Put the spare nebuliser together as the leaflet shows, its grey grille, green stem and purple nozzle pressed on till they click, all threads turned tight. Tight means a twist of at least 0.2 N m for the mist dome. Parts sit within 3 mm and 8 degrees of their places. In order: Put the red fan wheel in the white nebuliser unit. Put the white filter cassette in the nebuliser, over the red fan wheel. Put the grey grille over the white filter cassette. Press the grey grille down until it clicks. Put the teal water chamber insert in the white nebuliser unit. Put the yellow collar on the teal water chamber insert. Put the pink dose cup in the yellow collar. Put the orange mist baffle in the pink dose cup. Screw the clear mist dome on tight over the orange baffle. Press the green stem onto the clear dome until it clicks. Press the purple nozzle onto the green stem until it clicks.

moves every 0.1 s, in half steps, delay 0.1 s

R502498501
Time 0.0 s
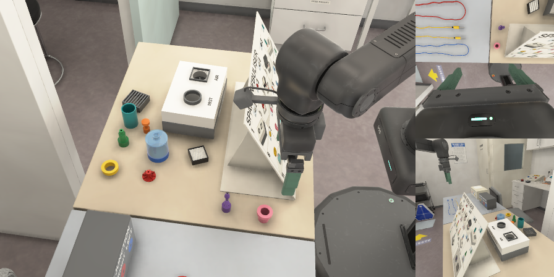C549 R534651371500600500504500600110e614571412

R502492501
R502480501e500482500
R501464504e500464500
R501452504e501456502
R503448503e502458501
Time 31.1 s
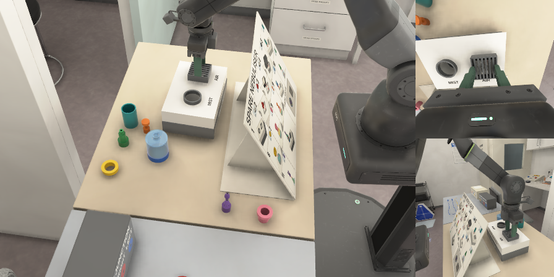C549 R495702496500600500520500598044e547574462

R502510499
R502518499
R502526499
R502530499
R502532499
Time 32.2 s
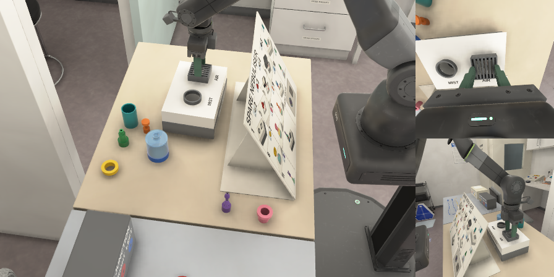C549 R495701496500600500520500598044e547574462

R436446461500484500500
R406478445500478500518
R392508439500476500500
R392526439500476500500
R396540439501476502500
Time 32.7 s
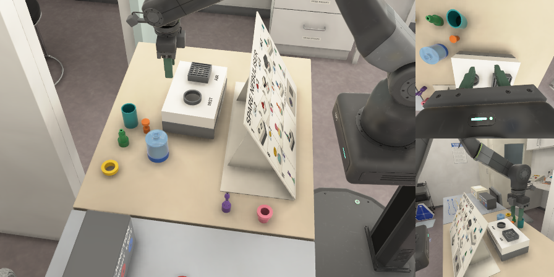C549 R472694483501600500502500600044e541578454

R401546442501478502500
R412550449501480502500
R427550457499484502500
R454540472498490501500
R477528486500494500500
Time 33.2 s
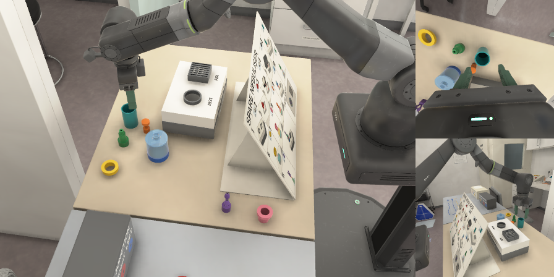C549 R447708469500600500483500599062e524598447

R492512494
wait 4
R502500499
R502500501
R502500501
hold
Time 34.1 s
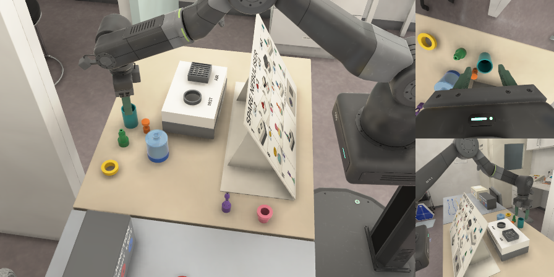C549 R445710468501600500482500598062e521603446

hold
R502504499
R502510499
R502518499
R502524499
R502520499
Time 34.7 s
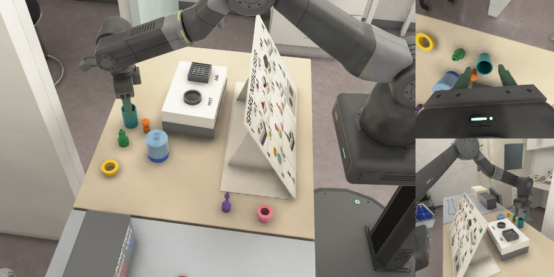C549 R445713468500600500482500598062e520604446

R502512499501500502477
R502504499
hold
hold
hold
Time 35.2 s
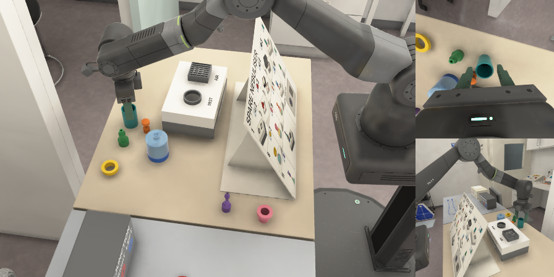C549 R445716468500600500482500598045e520606446

hold
hold
R502498499500500500497
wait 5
R502496499
hold
hold
hold
R502486499
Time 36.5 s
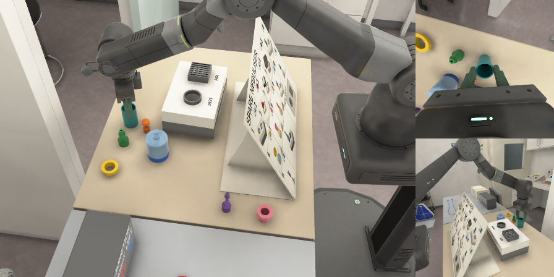C549 R445716468500600500482500598041e520606446

R502470499
R508446500500496500500
R519428501500494500500
R540412502500486500500
R564408506500478500500
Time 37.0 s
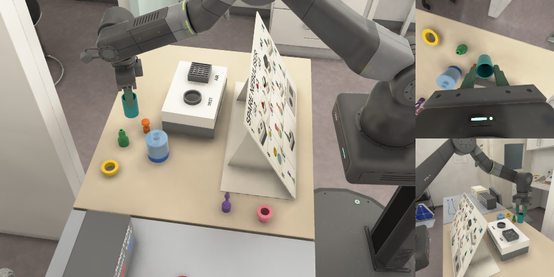C549 R448703468500600500478500598041e524598446

R586422507500470500500
R600442507499464498500
R611462508499462498500
R614478510500460500500
R602496507500464500500
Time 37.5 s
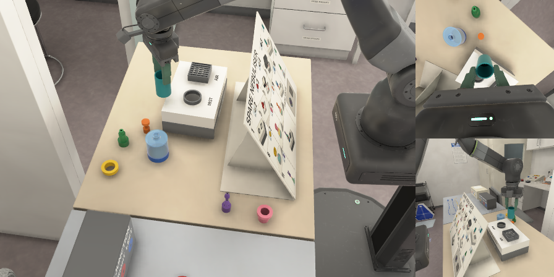C549 R474687470499600500448500586041e543575446

R585508506499470498500
R556514504499480498500
R530516501500490500500
R513510500
hold
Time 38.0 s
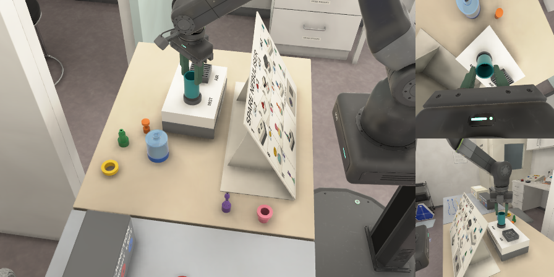C549 R490689471500600500432500573041e553567447

hold
hold
R502506499
R502516499
R502528499
R502540499
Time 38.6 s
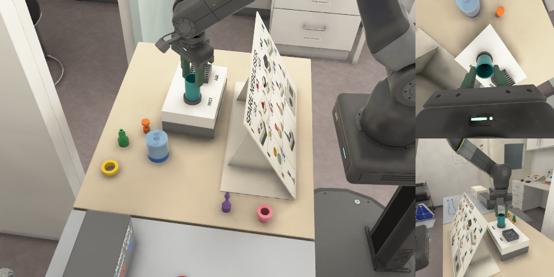C549 R490692472499600500432500573041e552567447

R502546499
R502542499
R502532499
R502520499502500499500
hold
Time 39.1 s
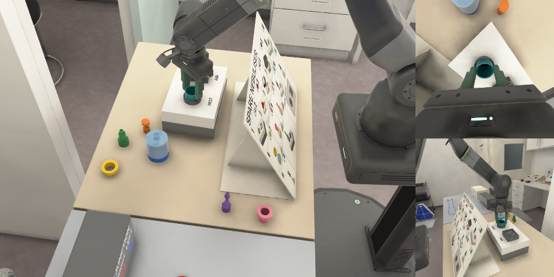C549 R490703472500600500432500573041e545573448

R502500499500500500500
R502498499
hold
R502500499500500500513
hold
R502498499
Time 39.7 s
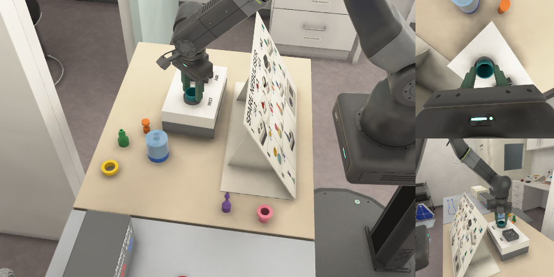C549 R490704472500600500432500573041e544573448

hold
R502496499500500500511
R502484499
R496472495
R474474475500496500500
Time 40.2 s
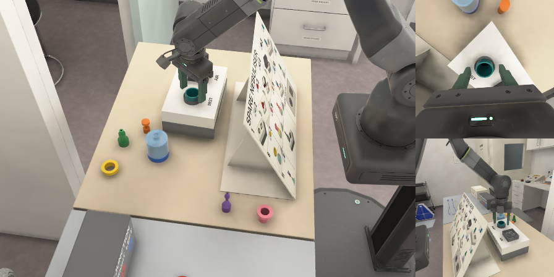C549 R490702472500600500432500573065e545573448

R444482452500494500500
R421492432500492500500
R409500421500490500500
R406508418501490502500
R407514420501490502500
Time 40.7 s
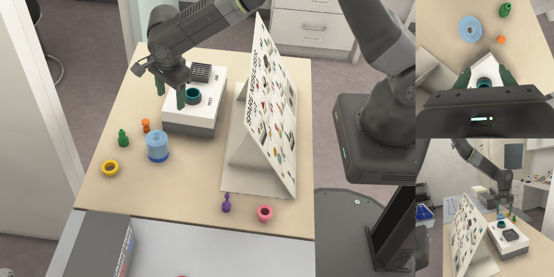C549 R473699458501600500428500569065e540578440

R407522421498490501500
R407530421498490501500
R410540425501490502500
R418552429501490502500
R435564444
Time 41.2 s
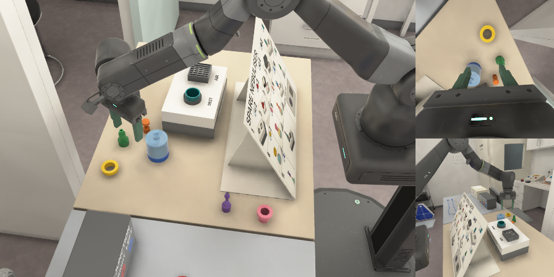C549 R447706436501600501421500562065e525597428

R453568462498496501500
R475554480499496502500
R492536494
R500514500
hold
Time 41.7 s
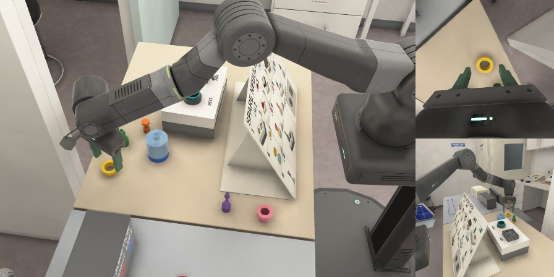C549 R436722426500600500419500558065e516616422

hold
hold
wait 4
R503504503
R503510503
R502518501
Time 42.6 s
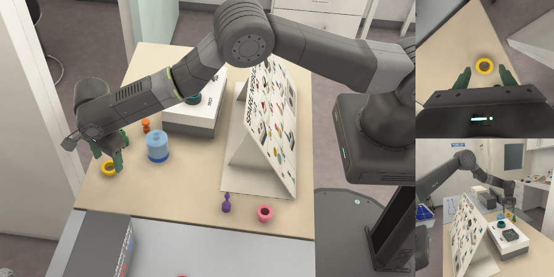C549 R436723426500600500419500558065e516616423

R500522500
R500518500
R502510501500500500477
R502506501
R502502501
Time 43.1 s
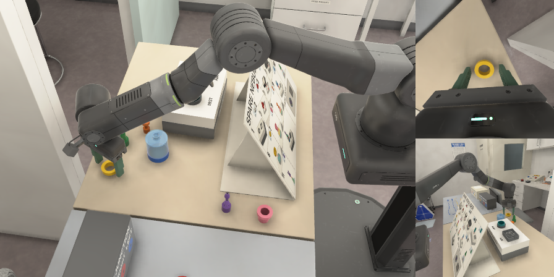C549 R436728426500600500419500558065e515620422

hold
hold
hold
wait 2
R502484501
R506466505
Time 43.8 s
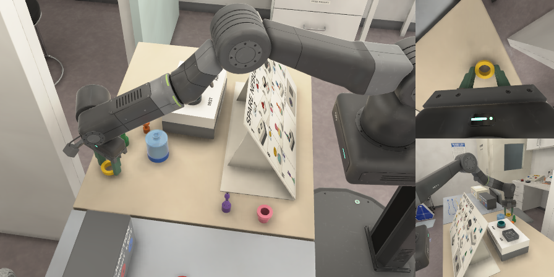C549 R436728426500600500419500558044e515620422

R519442515
R535424527
R556418546
R573424562500502500500
R586434570
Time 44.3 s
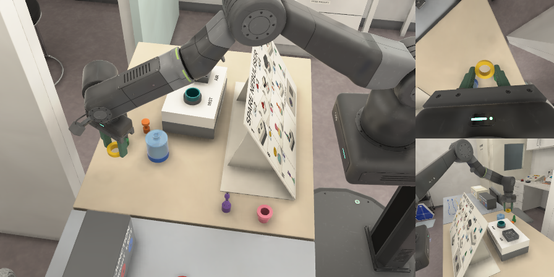C549 R443712432500600500419500558044e522603426

R592444575
R593454579499502498500
R595462578
R597470579
R597478579
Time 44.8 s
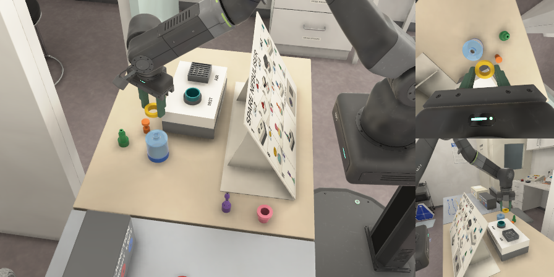C549 R468698453500600500420500560044e538579438

R588490571
R575502561502502499500
R549514539
R525518520
R511512507
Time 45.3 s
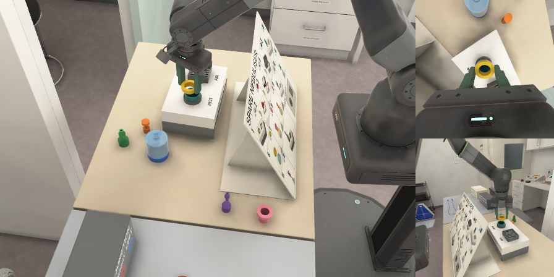C549 R489696471499600500420500560044e548570447

hold
hold
hold
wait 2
R501500498
hold
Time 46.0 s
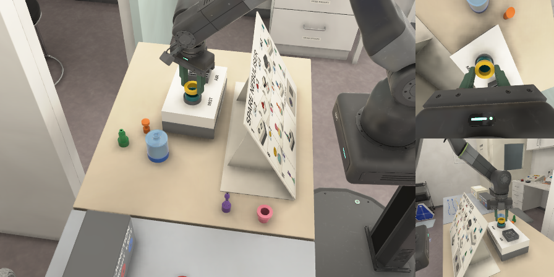C549 R490698472500600500420500560044e548571448

hold
hold
R502504499
R502510499
R502512499
R502510499
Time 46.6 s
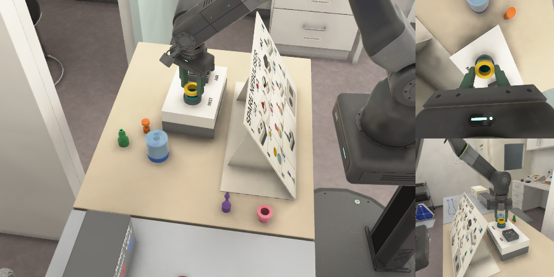C549 R490700471500600500420500560044e547571448

R502506499
hold
hold
R502500499500500500513
hold
hold
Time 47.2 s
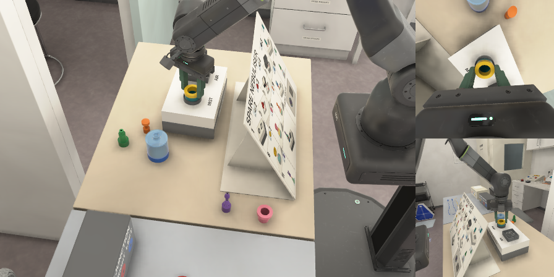C549 R490701471500600500420500560044e546572448

hold
R502498499
hold
R502490499
R502476499
R494466479
R482458447
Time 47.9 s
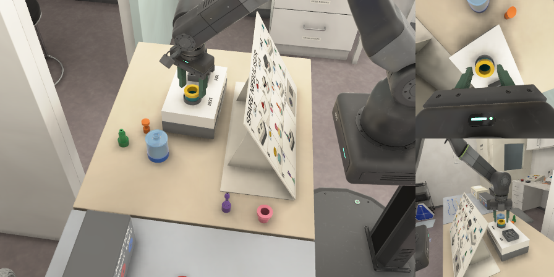C549 R490699471500600500420500560057e547571448

R476458413
R477464390500498500500
R486470377
R497474373498498501500
R512478375498498501500
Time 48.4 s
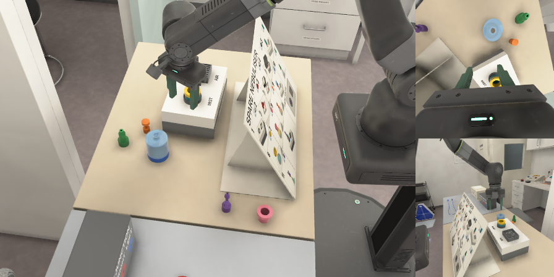C549 R485689447500600501420500560057e551567435

R528484377500498500500
R544492382500498500500
R560498388498496501500
R576506400
R590516410
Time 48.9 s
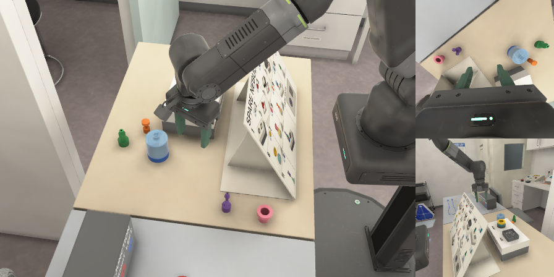C549 R494686413500600501418499558057e561563419

R598528424498498499500
R602540438
R602556450500498500500
R599572462500498500500
R582582475
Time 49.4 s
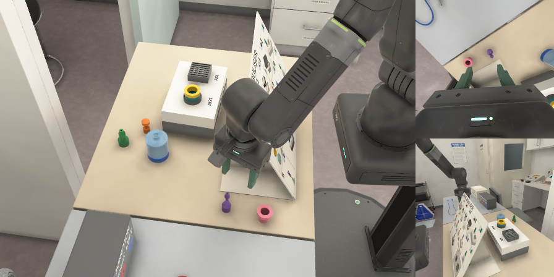C549 R520696393500600501418499557057e571561408

R557586487
R534574496
R516550499
R507526502
R503510503
